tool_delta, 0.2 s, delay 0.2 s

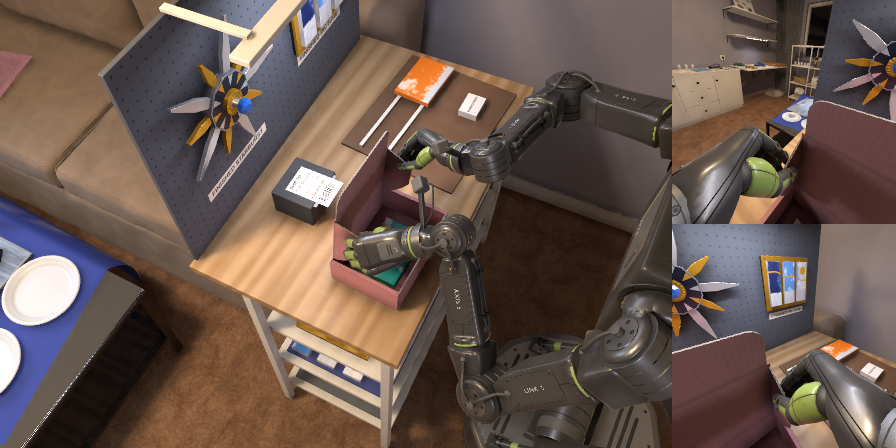R 76 1027 812, -66 75 0, -13 -12 98, 0, tips 18 42 123, 17 59 127, 4 52 125, -12 49 120, -28 49 109. L -23 1034 629, -38 74 55, 89 12 45, 0, tips 22 -45 123, 21 -62 128, 4 -52 125, -12 -50 120, -28 -50 110. Base. Camera 1222, -5 84 54, 100 6 0

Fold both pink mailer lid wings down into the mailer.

R492478503493509499500t493504498i504487496m500498499r500501501l500500500 L489517501497510511500t490495498i499517495m501498501r499499501l500499500 B500500500
